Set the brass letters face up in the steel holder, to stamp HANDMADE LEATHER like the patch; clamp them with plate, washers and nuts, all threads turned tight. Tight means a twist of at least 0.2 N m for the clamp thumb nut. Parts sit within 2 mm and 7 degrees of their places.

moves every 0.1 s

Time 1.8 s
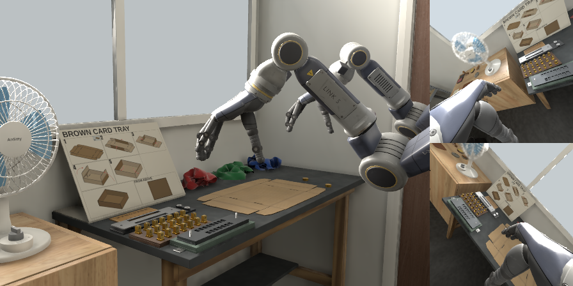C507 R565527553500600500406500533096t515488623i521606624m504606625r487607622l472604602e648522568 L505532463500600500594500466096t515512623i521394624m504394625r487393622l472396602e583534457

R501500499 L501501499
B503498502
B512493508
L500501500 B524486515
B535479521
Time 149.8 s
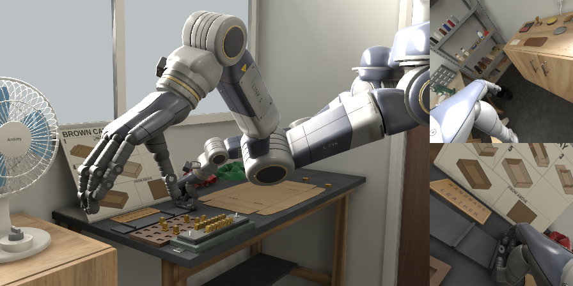C507 R472598588497600503422496563017t517524606i517569608m506544574r490540566l479539559e570535589 L470532383500600500585500552096t515512623i521394624m504394625r487393622l472396602e521529446

Rt500504499i500496498m500500497r500500497l500500497
Rt500504499i500497498
Rm500500497r500500497
Ri500498500m500500497r500500497l501501498
Rt501502500m500500497l501501498
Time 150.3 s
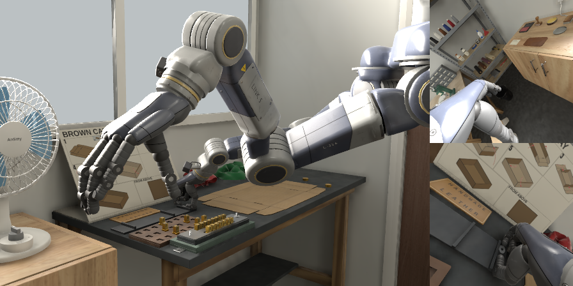C507 R472598588497600503422496563011t517528605i518565606m506544569r490540562l479540556e570535589 L470532383500600500585500552096t515512623i521394624m504394625r487393622l472396602e521529446

Rt501498502i500502502m500500504r500501503l500500502
R501501500499500499500t501502502i500498501r500500505l500499504
Rt500503502i500496501l500499504
hold
Rt500504500i500495500
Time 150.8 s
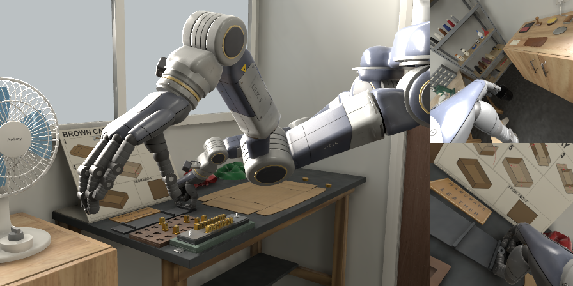C507 R472598588498600502422497563006t517531606i518561608m506544574r490540566l478539560e570535589 L470532383500600500585500552096t515512623i521394624m504394625r487393622l472396602e521529446

Ri500495500
Ri500495500
Rt500500499i500499499r500500499
Rt501502498i501497498m500500497r500500497l501500498
hold
R501498499t501503499i501496499m500500497r500500497l501500497
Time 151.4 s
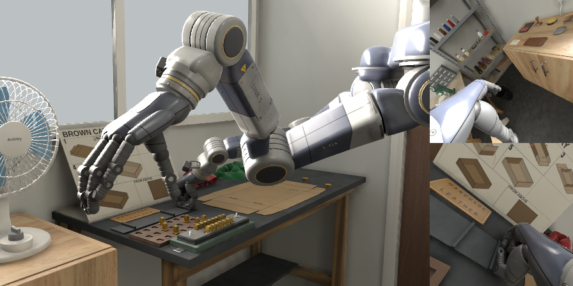C507 R472598588498600502422497563005t518532606i518560608m506544571r490540564l479539558e570535589 L470532383500600500585500552096t515512623i521394624m504394625r487393622l472396602e521529446

R501494499t500503499m500500497r500500497
R500491500i501495498m500500497r500500497l500500498
R501491500i500495498m500500497r500500497l500500498
R501495500
Rt500504498m500500497r500501498l501501498
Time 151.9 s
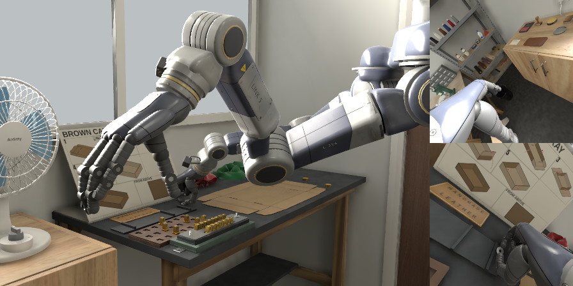C507 R472594588498600502422497563004t518532607i518559608m506544567r490540560l479539555e570534590 L470532383500600500585500552096t515512623i521394624m504394625r487393622l472396602e521529446

hold
hold
R501492500m500501499r500501499l500501499
R501485499
R501480495e498489505
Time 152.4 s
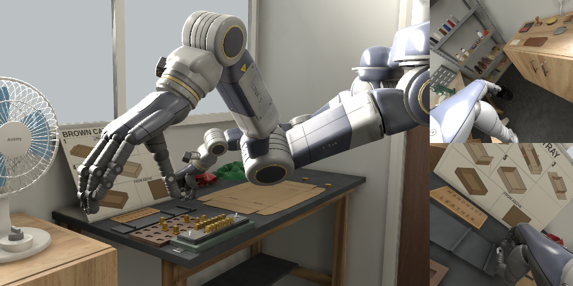C507 R472590587498600502422497563005t518532607i518559608m506545564r490541558l479541553e570533590 L470532383500600500585500552096t515512623i521394624m504394625r487393622l472396602e521529446

R502478489
R504479478499500499500
R505483466
R505490456e488498494
R505496451e484499491
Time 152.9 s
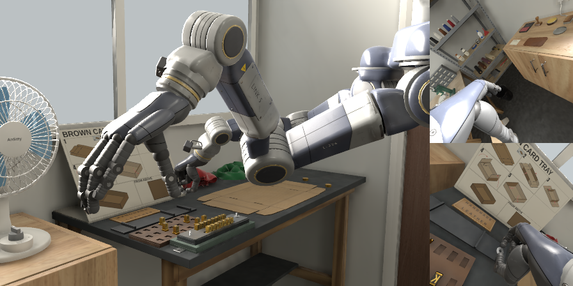C507 R474581570498600501422498563005t518532607i518559608m506545564r490542558l479541553e567529590 L470532383500600500585500552096t515512623i521394624m504394625r487393622l472396602e521529446

R506499449e483502488
R506500449500500499500e481504485
R506500449e479503483
R506501449e479503481
R506501449e479504478
